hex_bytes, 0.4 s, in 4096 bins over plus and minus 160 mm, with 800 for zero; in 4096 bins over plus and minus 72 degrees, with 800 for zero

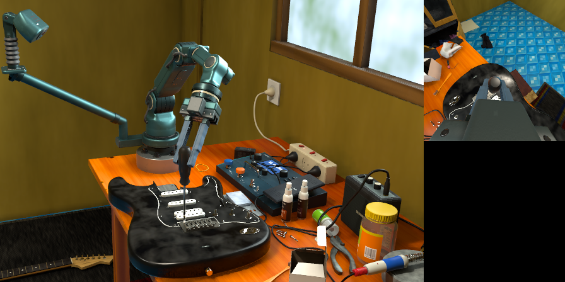R -45 437 1087, -27 76 -59, -91 0 41, 23. Camera 1359, 1 34 94, 100 -3 0

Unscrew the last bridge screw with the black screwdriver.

7F780B7F7994806615FFF
